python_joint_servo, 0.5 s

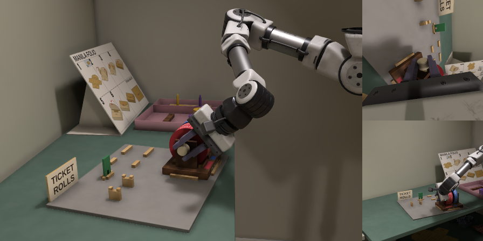R joints 16 108 -103 134 -129 95 31, 641 253 87, 77 -2 -64, 64 4 77, 26. Torso joints 576. Camera 332 1039 429, 35 -89 -30, -93 -36 -2
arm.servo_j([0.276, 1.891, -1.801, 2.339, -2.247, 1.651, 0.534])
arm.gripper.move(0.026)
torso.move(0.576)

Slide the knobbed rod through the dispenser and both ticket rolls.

arm.servo_j([0.363, 1.855, -1.661, 2.218, -1.925, 1.532, 0.288])
arm.gripper.move(0.019)
